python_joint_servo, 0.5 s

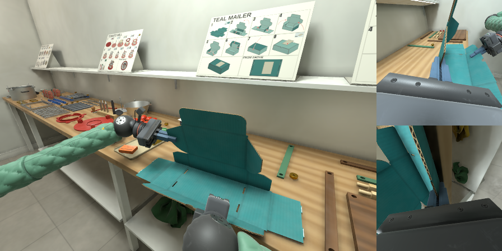R joints 63 48 -78 133 -158 75 -9, 686 -77 828, 77 24 -60, -62 1 -79, 3. L joints 48 47 -43 102 -56 45 -74, 823 138 946, 21 -97 -14, -94 -16 -31, 2. Torso joints 536. Base. Camera 364 -185 1229, 80 46 -39, 48 -88 -3
right.servo_j([1.102, 0.829, -1.363, 2.328, -2.766, 1.301, -0.159])
right.gripper.move(0.003)
left.servo_j([0.845, 0.816, -0.756, 1.776, -0.980, 0.791, -1.296])
left.gripper.move(0.002)
torso.move(0.536)
base.move(0.000, 0.000, 0.000)

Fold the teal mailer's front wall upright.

right.servo_j([1.101, 0.828, -1.361, 2.325, -2.763, 1.301, -0.151])
right.gripper.move(0.000)
left.servo_j([0.719, 0.804, -0.654, 1.831, -1.017, 0.963, -1.870])
left.gripper.move(0.000)
